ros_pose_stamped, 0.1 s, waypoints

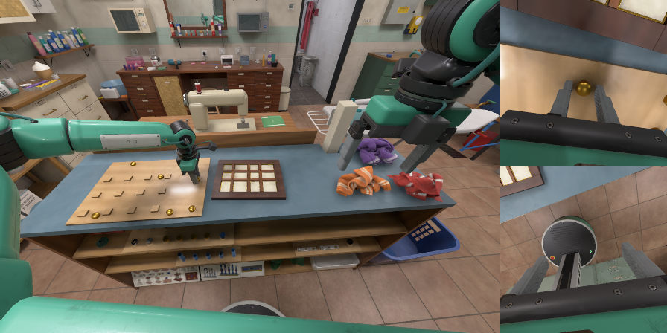R 385 -218 315, 0 0 -100, 0 -100 0, 110. L 587 257 24, 0 0 -100, -99 -15 0, 34. Base. Camera 137 5 531, 72 5 -69, 6 -100 0
right_pose: {position: {x: 0.3848, y: -0.2181, z: 0.3148}, orientation: {x: 1.000, y: 0.000, z: -0.001, w: 0.000}}
right_gripper: {position: 0.1100}
left_pose: {position: {x: 0.5871, y: 0.2567, z: 0.0240}, orientation: {x: -0.757, y: 0.654, z: 0.000, w: 0.000}}
left_gripper: {position: 0.0335}
base: {forward: 0.0000, left: 0.0000, turn_left: 0.000}

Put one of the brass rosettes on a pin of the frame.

right_pose: {position: {x: 0.3850, y: -0.2187, z: 0.3146}, orientation: {x: 1.000, y: 0.000, z: -0.001, w: 0.000}}
left_pose: {position: {x: 0.5873, y: 0.2564, z: 0.0248}, orientation: {x: -0.753, y: 0.659, z: -0.002, w: -0.002}}
left_gripper: {position: 0.0000}
base: {forward: -0.0001, left: 0.0005, turn_left: 0.000}
